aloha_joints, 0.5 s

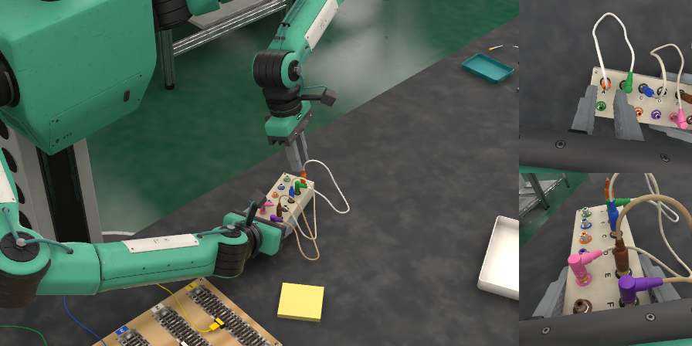R joints 78 23 -105 92 -22 32 -92, 510 127 21, -26 90 -36, 96 28 0, 70. L joints 112 50 -116 129 80 -76 95, 490 223 95, 25 8 -97, 28 -96 0, 19. Torso joints 540. Camera 1299 -753 1103, -53 56 -63, 73 68 0
[1.962, 0.877, -2.028, 2.254, 1.400, -1.319, 1.662, 0.18, 1.367, 0.399, -1.827, 1.605, -0.389, 0.554, -1.599, 0.64, 0.540]

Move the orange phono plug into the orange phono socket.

[1.900, 0.869, -2.051, 2.229, 1.320, -1.284, 1.672, 0.18, 1.348, 0.402, -1.817, 1.603, -0.386, 0.554, -1.613, 0.54, 0.540]
